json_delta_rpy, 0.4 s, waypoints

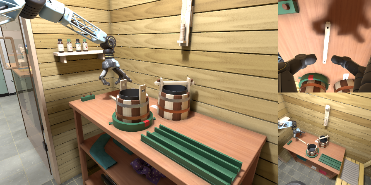R 850 -289 892, -11 -10 -99, 68 -73 0, 37, tips 0 -33 158, 30 125 157, 0 27 160, -30 124 158. Camera -203 -622 1191, 94 14 -31, 14 -99 0

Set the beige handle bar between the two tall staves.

{"arm": {"position": {"x": 51.0, "y": 33.4, "z": -61.2}, "rotation": {"roll": -0.8, "pitch": 0.4, "yaw": -1.2}, "thumb": {"thumb_x": 0.0, "thumb_y": -0.9, "thumb_z": 0.4}, "index": {"index_x": 0.0, "index_y": -1.0, "index_z": 0.0}, "middle": {"middle_x": 0.0, "middle_y": -0.6, "middle_z": 0.8}, "ring": {"ring_x": 0.0, "ring_y": 1.0, "ring_z": -1.0}}}
